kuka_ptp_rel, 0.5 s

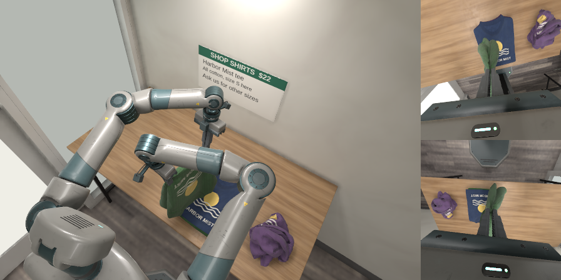R joints 107 3 -80 114 -78 98 118, 425 84 453, 17 -4 -99, 10 99 -2, 8. L joints 107 16 -94 72 -66 101 -128, 647 61 453, -17 -1 -98, -10 -99 2, 5. Torso joints 887. Base. Camera 102 -301 1319, 53 33 -78, 57 -82 4

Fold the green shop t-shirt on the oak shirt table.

R: PTP_REL {A1 -0.26, A2 9.76, A3 -1.77, A4 1.05, A5 -1.88, A6 -1.57, A7 -27.31}
R: GRIP(5.5)
L: PTP_REL {A1 -0.45, A2 0.20, A3 -0.70, A4 -7.55, A5 0.34, A6 -2.38, A7 9.88}
